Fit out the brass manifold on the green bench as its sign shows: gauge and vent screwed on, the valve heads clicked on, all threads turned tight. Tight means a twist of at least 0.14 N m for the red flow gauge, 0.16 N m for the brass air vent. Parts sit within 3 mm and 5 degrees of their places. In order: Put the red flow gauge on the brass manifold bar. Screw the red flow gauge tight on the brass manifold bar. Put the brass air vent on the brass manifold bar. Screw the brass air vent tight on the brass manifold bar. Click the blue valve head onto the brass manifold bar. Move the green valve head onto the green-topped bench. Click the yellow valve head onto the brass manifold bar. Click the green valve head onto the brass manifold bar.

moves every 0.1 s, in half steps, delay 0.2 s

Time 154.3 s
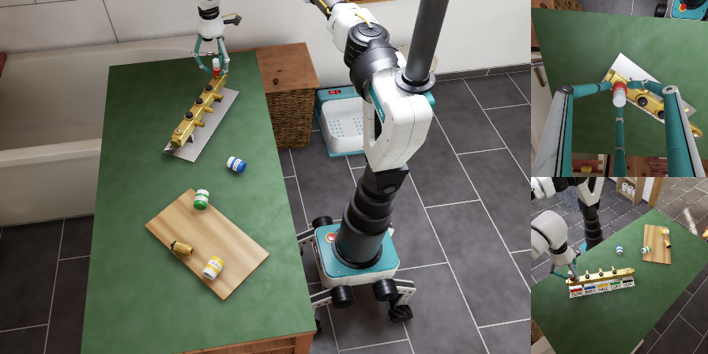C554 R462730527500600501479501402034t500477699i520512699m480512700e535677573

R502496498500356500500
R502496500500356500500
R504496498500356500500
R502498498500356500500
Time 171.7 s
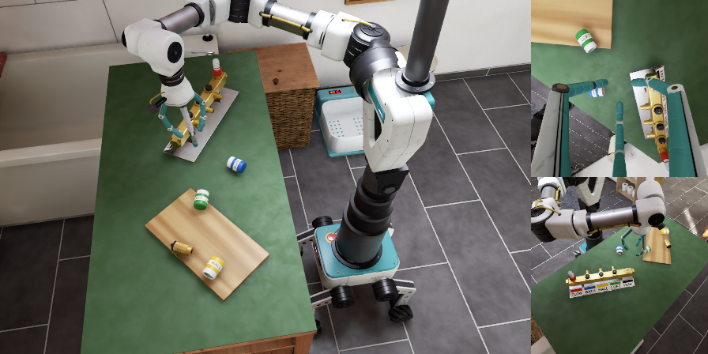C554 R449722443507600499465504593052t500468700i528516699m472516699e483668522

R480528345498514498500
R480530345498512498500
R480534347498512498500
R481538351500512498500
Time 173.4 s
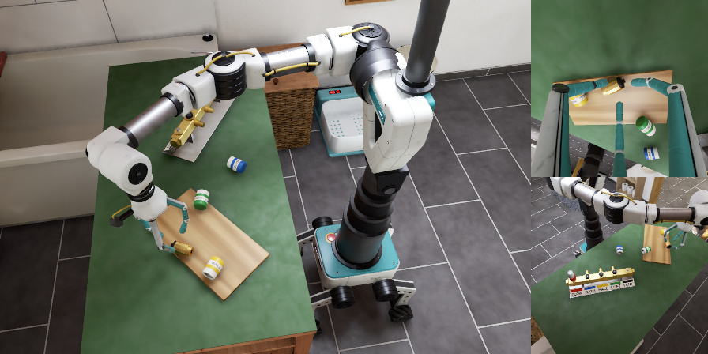C554 R440742377512599496485506599052t500468700i528516699m472516699e478676456

R502498500
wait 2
R506506499
R508516497500498502500
R508530497
R506538497
R504540498
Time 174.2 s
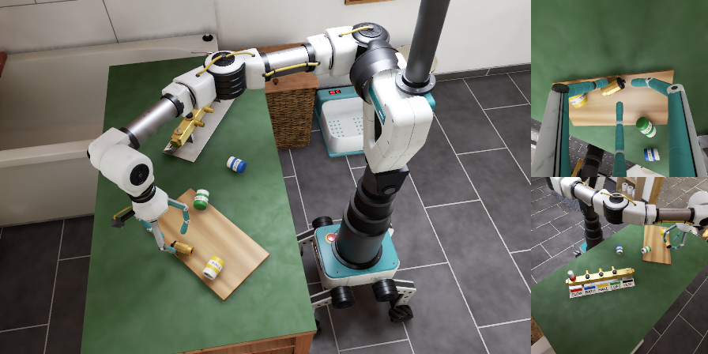C554 R440743377512599496485506599052t500468700i528516699m472516699e478676457

R504538498
R504528500
R504520500
hold
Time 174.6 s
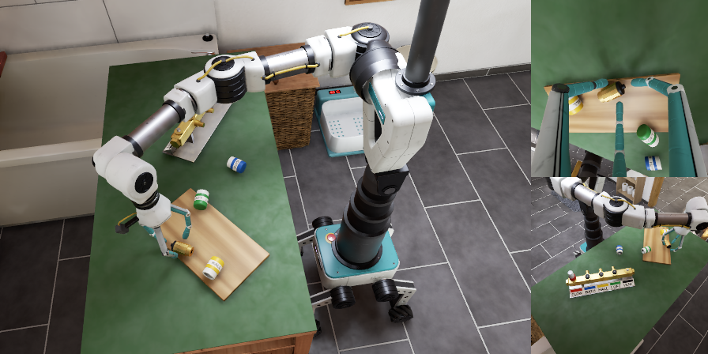C554 R440750377512599496484505599052t500468700i528516699m472516699e478680457

hold
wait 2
Rt500506500i496498500m504497500
hold
Rt500506500i496498500m504497500
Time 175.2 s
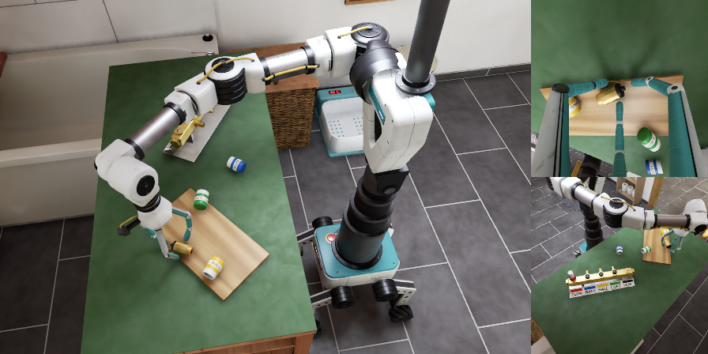C554 R440752377512599496484506599052t500468700i528516699m472516699e478681457

Rt500506500i496498500m504498500
Rt500506500i496498500m504498500
Rt500506500i496498500m504498500
Rt500500499i496498501m500499500
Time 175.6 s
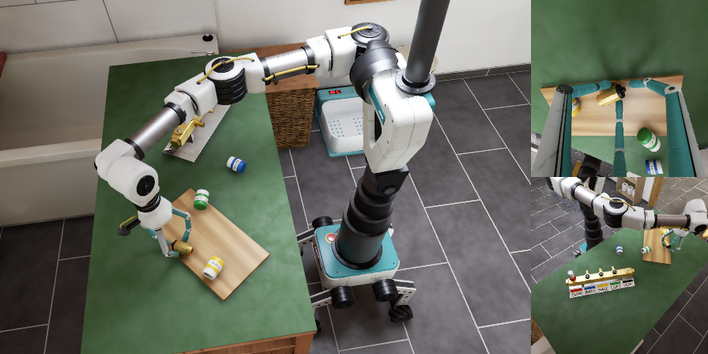C554 R440752377512599496484506599040t500476700i523514699m477513700e478681457

Ri496498500m500499499
Ri496497500
Ri495497500
Rt500499500i496497500
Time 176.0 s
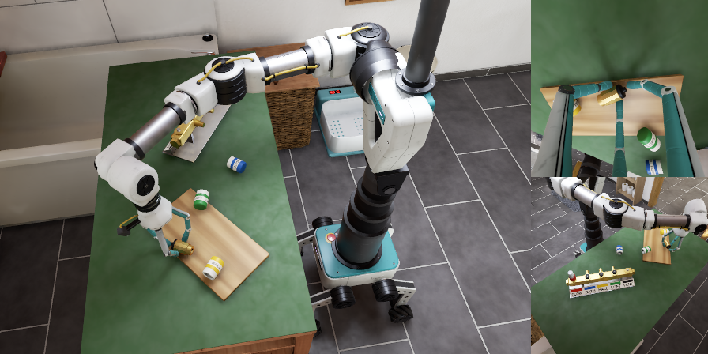C554 R440752377512599496484506599035t500478700i519511700m477514700e478681457

Ri499499500
Rt500506499i493496497m508495498
Rt500510497i489494495m512493496
R502490500t500511497i488493495m513493496
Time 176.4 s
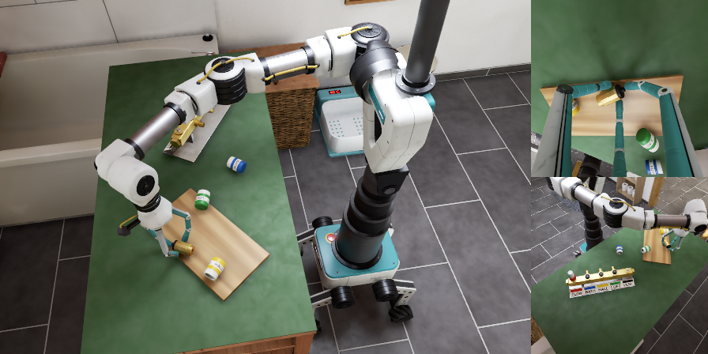C554 R440752377512599496484506599033t500476699i515508700m477513699e478681457

R504476500t500511497i486492495m515491496
R504452504503500506500t500513496i484491493m517489494
R507424511508500517500m518489494
R509406529513500529500t500514496i483490493m519488493
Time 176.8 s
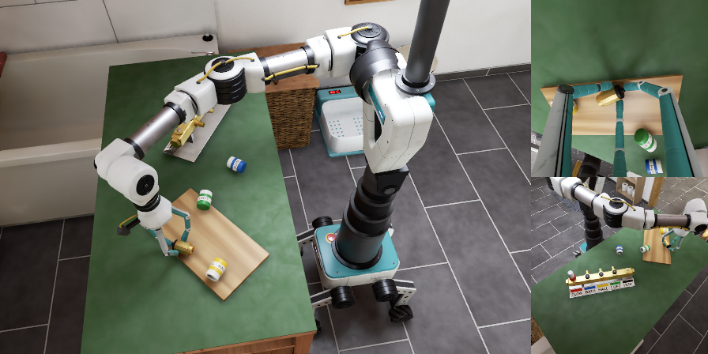C554 R440751377512599496484506599028t500479699i513508699m479513699e478681457

R511402553518500540500t500516495i481489492m522487492
R510412575521502546500t500518494i478487491m525485490
R509424592521502550500
R510436601521502552500t500518494
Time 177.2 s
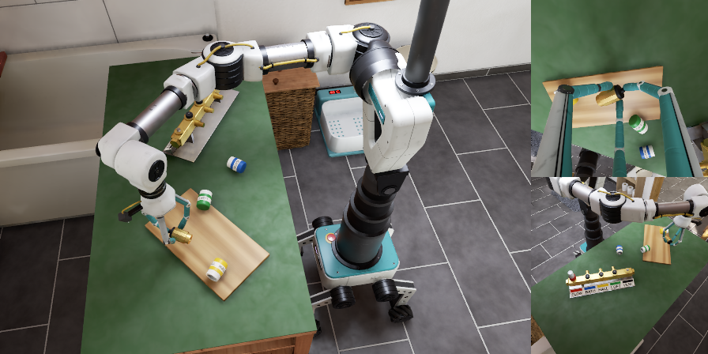C554 R440740380501600501484499599027t500479698i512507698m479512699e476671463

R511446609521502552500
R512454613523502550500e514428577
R510462616523502550500
R508466616523500550500
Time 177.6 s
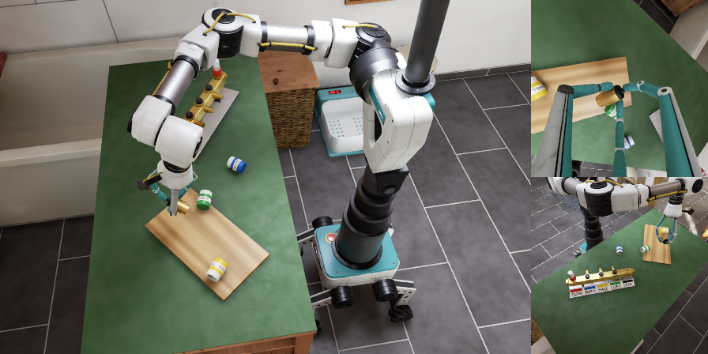C554 R439726399468594514488482598027t500479698i512507698m479512699e476657477

R508472618521500550500
R508476618521502550500
R508480620521502550500e527444546
R506486620523502552500e529438531
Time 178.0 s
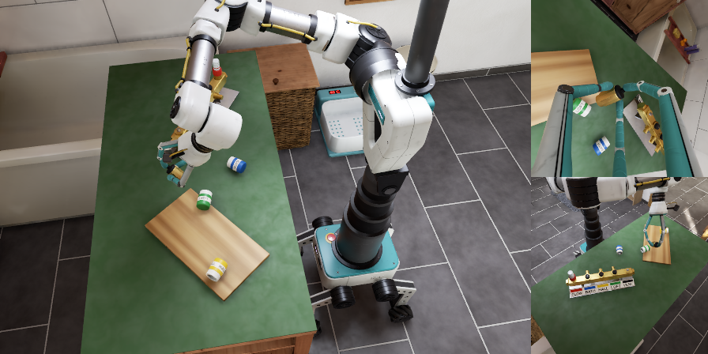C554 R439721417446581524495469595026t500479698i512507698m479512699e479647489

R506488620523502552500e533430513
R506494618521502552500i479488491m525484490e524452504
R504498616522500554500e512476499
R505506606521500550500e500498484
